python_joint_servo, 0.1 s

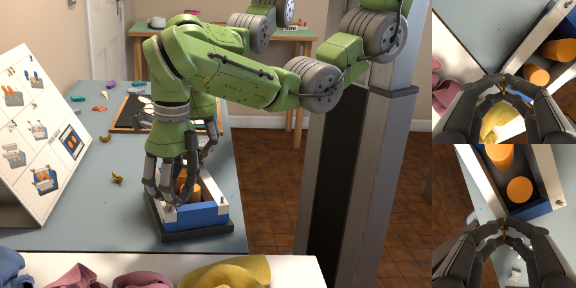R joints -31 -13 75 41 138 133 -157, 431 45 84, -10 8 -99, 76 -64 -13, 0, tips 18 -5 146, 18 8 145, -18 5 145, -18 -4 145. L joints -2 14 34 64 122 146 146, 567 183 91, 0 0 -100, -92 -38 0, 0, tips 19 6 145, 18 -7 145, -18 -5 145, -18 4 145. Torso joints 747. Base. Camera 874 805 500, -49 -77 -40, -85 52 3
right.servo_j([-0.536, -0.219, 1.303, 0.709, 2.412, 2.316, -2.732])
right.gripper.move(0.000)
right.move_thumb(0.018, -0.005, 0.146)
right.move_index(0.018, 0.008, 0.145)
right.move_middle(-0.018, 0.005, 0.145)
right.move_ring(-0.018, -0.004, 0.145)
left.servo_j([-0.032, 0.237, 0.595, 1.121, 2.124, 2.542, 2.550])
left.gripper.move(0.000)
left.move_thumb(0.019, 0.006, 0.145)
left.move_index(0.018, -0.007, 0.145)
left.move_middle(-0.018, -0.005, 0.145)
left.move_ring(-0.018, 0.004, 0.145)
torso.move(0.747)
base.move(0.000, 0.000, 0.000)

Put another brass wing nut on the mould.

right.servo_j([-0.535, -0.216, 1.302, 0.708, 2.413, 2.315, -2.731])
right.move_thumb(0.017, 0.022, 0.129)
right.move_index(0.021, -0.030, 0.116)
right.move_middle(-0.018, -0.030, 0.119)
right.move_ring(-0.018, 0.031, 0.118)
left.servo_j([-0.031, 0.241, 0.576, 1.126, 2.139, 2.523, 2.565])
left.move_thumb(0.017, -0.020, 0.128)
left.move_index(0.022, 0.031, 0.117)
left.move_middle(-0.018, 0.030, 0.118)
left.move_ring(-0.018, -0.032, 0.119)
